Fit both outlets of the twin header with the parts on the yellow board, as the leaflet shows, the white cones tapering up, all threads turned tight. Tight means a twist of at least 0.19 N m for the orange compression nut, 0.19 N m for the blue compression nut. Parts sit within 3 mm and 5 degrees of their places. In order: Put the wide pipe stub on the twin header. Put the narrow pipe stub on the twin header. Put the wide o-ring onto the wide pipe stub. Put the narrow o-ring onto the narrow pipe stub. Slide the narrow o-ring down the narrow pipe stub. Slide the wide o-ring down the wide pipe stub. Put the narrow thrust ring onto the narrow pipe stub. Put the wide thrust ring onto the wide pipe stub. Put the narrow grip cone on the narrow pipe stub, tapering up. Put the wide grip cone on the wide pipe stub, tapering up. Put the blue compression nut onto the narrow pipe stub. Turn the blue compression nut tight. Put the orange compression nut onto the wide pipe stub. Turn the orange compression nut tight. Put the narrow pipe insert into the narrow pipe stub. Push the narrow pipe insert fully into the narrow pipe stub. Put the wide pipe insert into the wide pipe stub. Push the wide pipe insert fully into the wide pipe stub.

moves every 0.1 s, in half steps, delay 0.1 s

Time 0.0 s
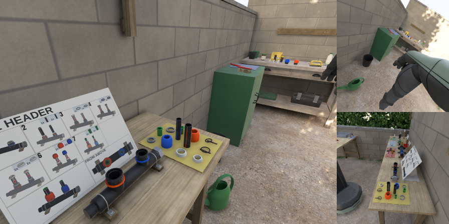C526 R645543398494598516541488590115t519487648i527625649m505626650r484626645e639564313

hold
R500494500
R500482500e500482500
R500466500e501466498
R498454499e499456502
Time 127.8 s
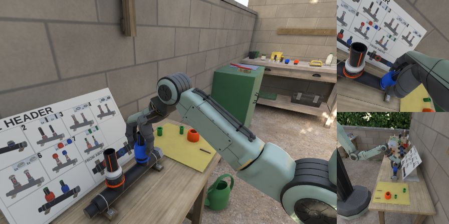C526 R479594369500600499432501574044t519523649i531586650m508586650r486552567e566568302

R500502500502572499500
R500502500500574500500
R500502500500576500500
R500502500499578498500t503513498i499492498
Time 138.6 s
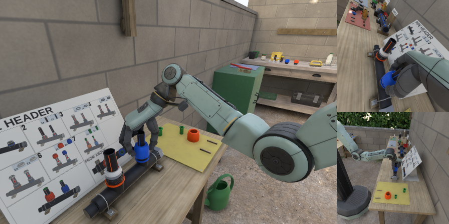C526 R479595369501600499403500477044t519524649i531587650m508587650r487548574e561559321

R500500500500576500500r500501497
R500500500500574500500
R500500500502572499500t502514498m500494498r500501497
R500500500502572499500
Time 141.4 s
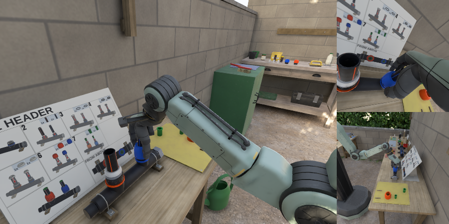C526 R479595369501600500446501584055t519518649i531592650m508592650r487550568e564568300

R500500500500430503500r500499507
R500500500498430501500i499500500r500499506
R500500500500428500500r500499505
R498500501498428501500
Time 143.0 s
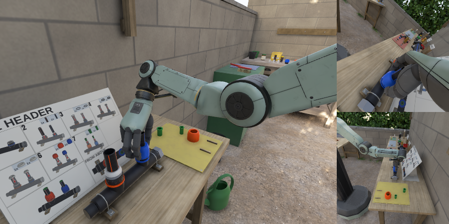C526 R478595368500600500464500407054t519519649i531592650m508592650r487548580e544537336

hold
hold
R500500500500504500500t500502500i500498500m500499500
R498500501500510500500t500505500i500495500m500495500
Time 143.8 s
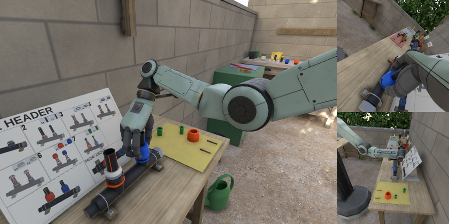C526 R478595368501600500452500412048t518521649i531587651m508588650r487548580e546539335

R501502502500568500500t502513498i499495499m500497499r500500497
R501500502501574502500t502516497i499493499m500494498r500500496
R500500500501578502500
R500500500500578500500i499492499r500500496
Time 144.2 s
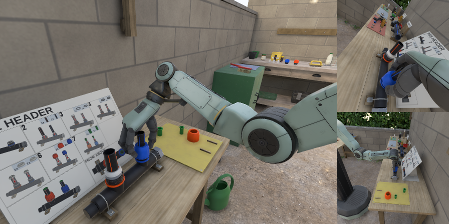C526 R479595369500600500414500449045t519524649i531587650m508588650r487548576e556553327

R500500500500578500500m500494499
R500500500500578500500r500500497
R500500500500576500500r500501497
R500500500502574499500
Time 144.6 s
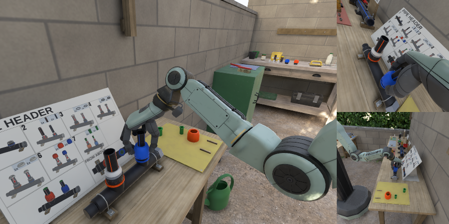C526 R479595369500600499400500506044t519524649i531587650m508587650r487548573e565563315

R500500500502572499500r500501497
R500500500502572499500
R500500500502572499500r500501497
R500500500500570500500
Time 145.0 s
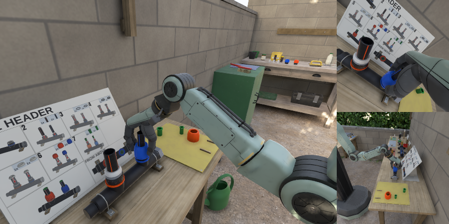C526 R479595369500600499418501558044t519524649i531587650m508587650r487550570e568568305

R500500500500570500500
R500500500502572499500r500502499
R500500500502572499500
R501500502499574498500
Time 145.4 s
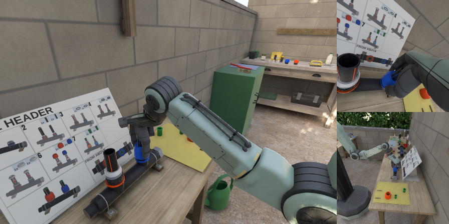C526 R479595369499600500460500592044t519524649i531587650m508587650r487551567e565568300

R501500502499578498500
R501500502500578497500
R500500500500566497500
R501498502500536500500
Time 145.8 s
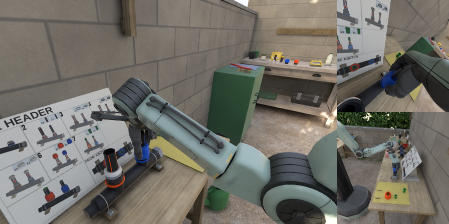C526 R479595369500600500516500599044t519523649i531586650m508587650r487552567e554563300

R501498502
hold
hold
R501500502499496498500t501509499i499496499m500497499
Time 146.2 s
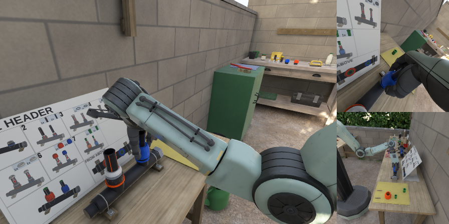C526 R479595369499600500525500597044t519523649i531586650m508587650r487552567e550561301

R501500502499490498500t500501500i500499500m500499500
R501500502500482500500t500499500i500501500m500501500
R500500500500474500500
R500500500498458501500t499500500i500501500m500502500
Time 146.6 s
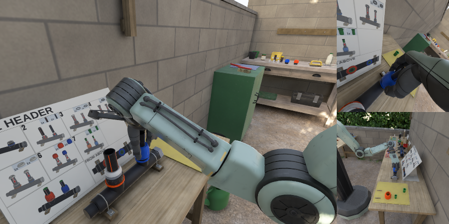C526 R479595369500600500516500599047t520521649i531587650m508587650r487552567e552562301

R500500500498442501500t499500500i500501500m500502500
R500500500500432500500t499497500i500504500m500504500
R500500500500426500500i500504500
R500500500500426503500t500498500i500504500r500499502
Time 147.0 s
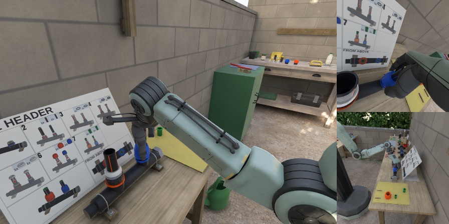C526 R479595369501600500471501596052t519519649i531590650m508590650r487552567e560566300

R500500500500428503500t500501500r500497507
R500500500501430502500r500497508
R498500501498430501500i499500500r500497508
R500500500498428501500r500499506
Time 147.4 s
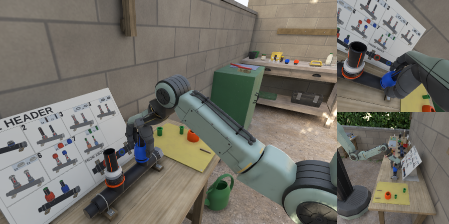C526 R479595369501600500426500567054t519519649i531593650m508592650r487549574e567569302

R500500500498428501500
R500500500498428501500
R500500500498428501500r500500501
R498498501498426501500
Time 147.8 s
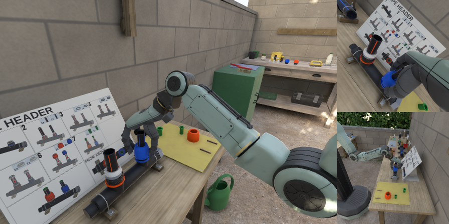C526 R479595369501600500402500519054t519520649i530593650m508592650r487548579e567566309

R498498501498424501500
R500500500498422501500
R502500499499422498500
R500498500499422498500
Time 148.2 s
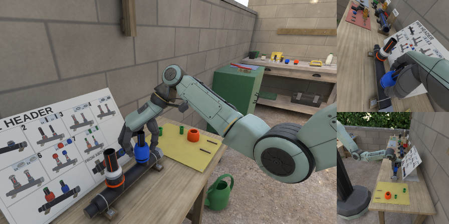C526 R479596369500600501408500461054t519520649i530593650m508592650r487548579e561559321

R500498500499422498500
R500498500499424498500
R499498498500430500500
R499498498500436500500
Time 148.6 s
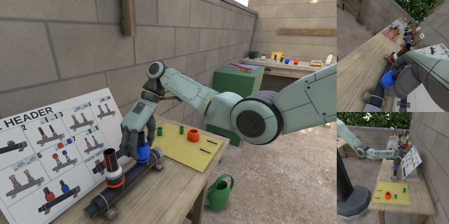C526 R479595369500600500444501417054t519520649i530593650m508592650r487548579e550545332

R502498499499458498500
R500498500499484498500
hold
hold
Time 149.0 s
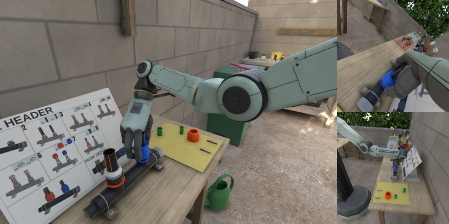C526 R479595368501600500467500405054t519520649i530593650m508592650r487548579e543535337

R500498500501504502500t501502500i500498500m500499500
R500500500501508502500t501505500i500495500m500495500
R502502499500518500500t500505500i500494500
R500500500500528500500t500501500i500494500m500495500
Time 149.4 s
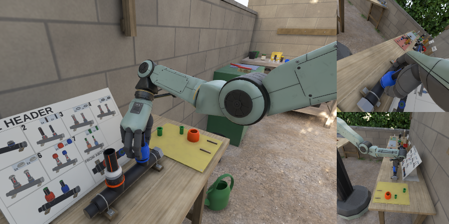C526 R479595368500600500463500407049t519522649i530589650m508589650r487548579e544536336

R500500500500542500500t501501500i500499500m500499500
R500500500500558500500t502507499i500497499m500497499r500500499
R501502502500570500500t502512498i500496499m500496498r500500497
R500502500500574500500t502515497i499494498m500494498r500500496
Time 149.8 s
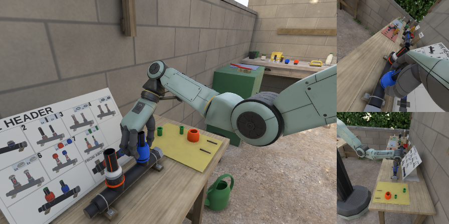C526 R479595369501600500432501427046t519522649i531587650m508588650r487548579e551546332

R500500500500576500500t501513498i499494499
R500500500501578502500t501513498i499493499m500493499r500500497
R500500500501578502500r500500497
R500500500500578500500r500500497
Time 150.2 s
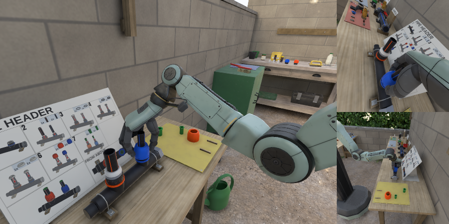C526 R479595369501600500403501477045t519524649i531587650m509587650r487548575e561559321

R500500500500576500500r500501497
R500500500501574502500t502513498r500501497
R500500500501572502500
R500500500500572500500r500501497
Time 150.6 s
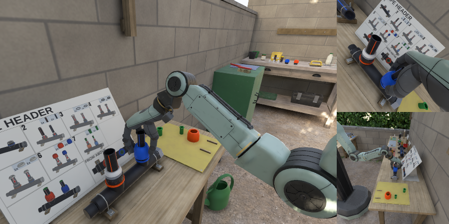C526 R479596369500600500406500534044t519524649i531587650m509587650r487549571e567567309

R500500500500570500500
R500500500502570499500
R500500500502572499500r500502499
R500500500500570500500
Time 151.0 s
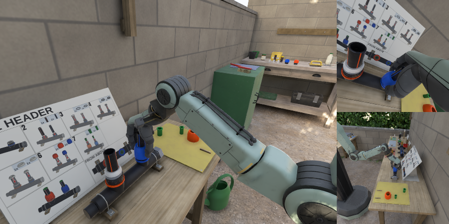C526 R479596369500600500437500577044t520523649i531587650m509587650r487550568e567569302

R500500500500572500500
R500500500499576498500
R500500500500578497500
R498500501500578497500
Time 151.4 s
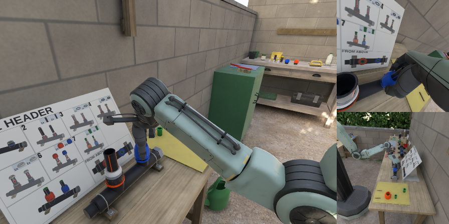C526 R479596369499600499488500599044t520523649i531587650m509587650r487552568e560567300

R501498502500564500500
R501498502500534500500
R501498502499510498500
hold
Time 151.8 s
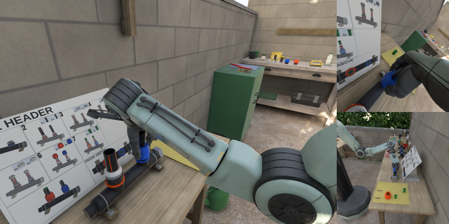C526 R479596369499600500525500597044t519523649i531586650m509587650r487552568e551561301

hold
R500500500500496500500t501508499i499496499m500497499
R501500502500492500500t500501500i500499500m500499500
R501498502500484500500t500499500i500501500m500501500
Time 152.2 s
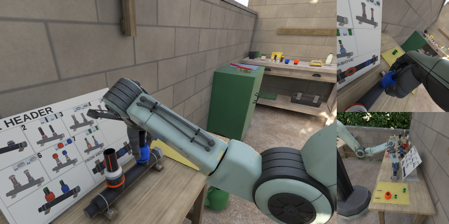C526 R479596369500600500523500597045t520523649i531587650m508587650r487552568e550561301

R500500500500474500500
R500500500500456500500t499500500i500501500m500502500
R500500500500442500500t499500500i500502500
R500500500500432500500t499497500i500504500m500504500
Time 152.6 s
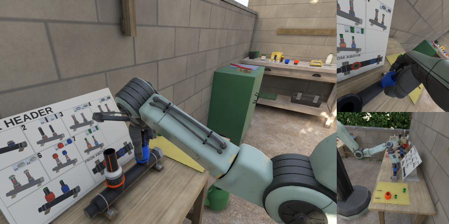C526 R479596369500600500497500600049t520520649i531588650m508588650r487552568e555564300

R500502500500428500500
R501502502498428501500i500503500r500499502
R500500500498428501500t500501500r500498506
R500500500498428501500r500499506
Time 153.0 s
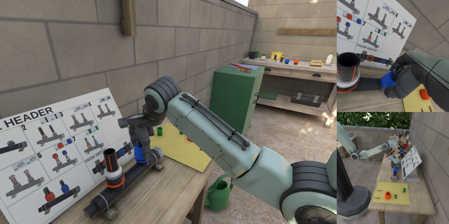C526 R479596369501600500447501585055t519518649i531592650m509592650r487551569e564568300

R500500500500428503500r500499507
R500500500500428503500r500499506
R500500500498428501500r500498505
R500500500498428501500r500499503
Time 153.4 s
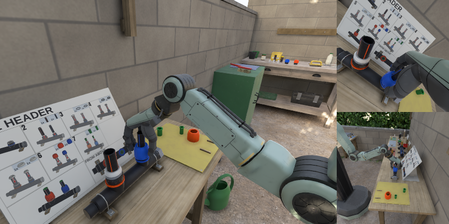C526 R479596369500600500410500545054t519520649i531592650m509592650r487549577e568568305

R500500500498428501500
R500500500499426498500
R500500500499424498500
R499500498498422501500
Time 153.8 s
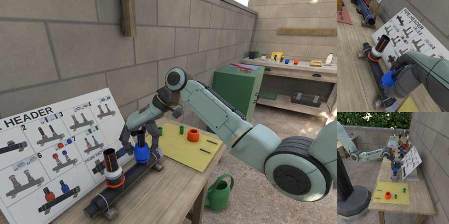C526 R479596369501600501400501490054t519520649i531592650m509592650r487549579e565564314

R500500500497422500500
R500498500497422500500
R500498500497422500500
R500498500499424498500
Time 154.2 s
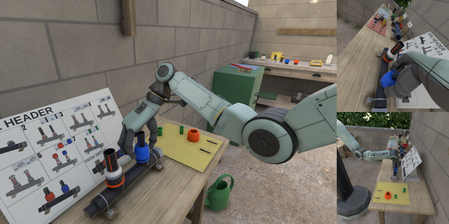C526 R479596369500600500423500436054t519520649i531592650m509592650r487549579e556553327

R499498498500430500500
R500498497500436500500
R502498499500458500500
R500498500500484500500
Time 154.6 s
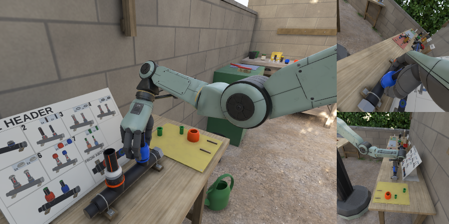C526 R478596368500600500464500407054t519520649i531592650m509592650r487549579e545538336

hold
hold
R500500500500504500500t500502500i500498500m500498500
R500500500500508500500t500505500i500495500m500494500
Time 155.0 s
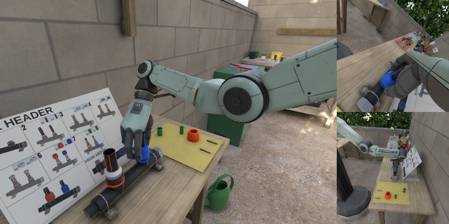C526 R479596368500600500467500406054t519520649i531592650m509592650r487549579e543535337

R500500500500516500500t500506500i500494500
R500500500500528500500t500501500i500494500m500494500
R500500500500544500500t501501500i500499500m500498500
R501500502500558500500t501506499i499498500m500497499
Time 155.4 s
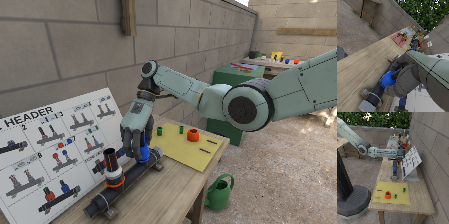C526 R478596368500600500451500413047t518521649i531587650m509587651r487549579e546539335

R501500502500568500500t502512498i499496499m499495498r500500497
R500500500500574500500t502515497i499493498m499493497
R500500500500578500500r500500496
R500500500501578502500t501514498i499493499m500492498r500500497
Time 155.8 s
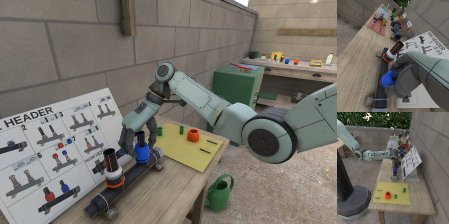C526 R478596369501600500414500449045t519523649i531587650m508587650r487549577e556553327

R500500500501578502500r500500497
R500500500500578500500r500500497
R500500500500576500500r500501497
R500500500502574499500
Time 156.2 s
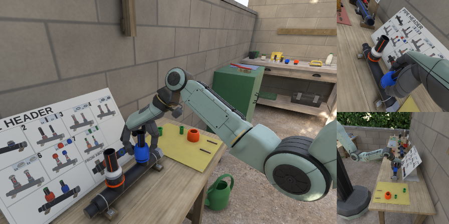C526 R479596369500600499400500506045t519523649i530587650m508587650r487549573e565563314

R500500500502572499500r500501497
R500500500501572502500
R500500500500572500500r500501497
R500500500502570499500
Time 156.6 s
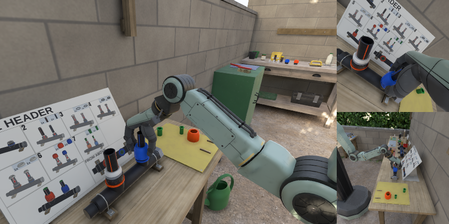C526 R479596369500600499418500558045t519523649i530587650m508586650r487550570e568568305

R500500500502570499500
R500500500500570500500r500501499
R500500500500572500500
R500500500500576497500
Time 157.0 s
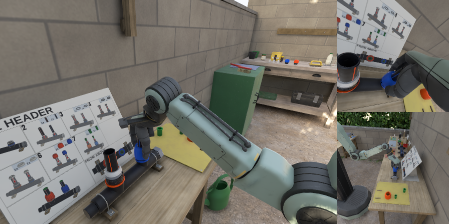C526 R479596369499600499459500591045t519523649i530587650m508586650r487551568e565568300

R500500500500578497500
R500500500500578500500
R500498500500566500500
R501498502500536497500
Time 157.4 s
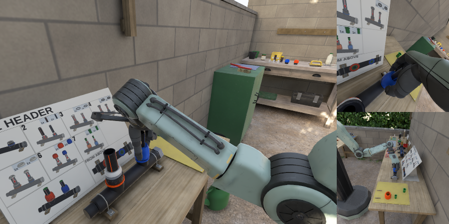C526 R479596369499600500516500599045t519523649i530587650m508586650r487551568e554563300

hold
hold
R501498502500494500500t502513498i500495499m500494498
R500498500500490500500t501505499i500498499m500498499
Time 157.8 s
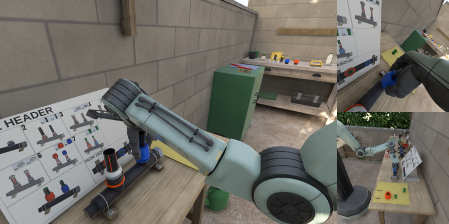C526 R479596369500600500525500597045t519522649i530587650m508586650r487551568e550561301

R500498500500484500500t499500500i500501500m500501500
R500500500500474500500t499499500
R500500500500456500500i500501500m500501500
R500500500498442501500t499499500i500501500m500501500
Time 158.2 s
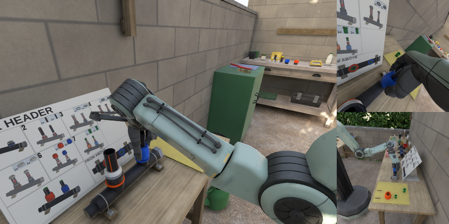C526 R479596369500600500509500600048t519521649i531588650m508587650r487551568e553563301

R503500500498432501500t499498500i500503500m500503500
R500500500500428500500t499496500i500504500m500504500
R500502500500428500500t500497500m500504500r500499501
R500500500498428501500t501500500r500498506
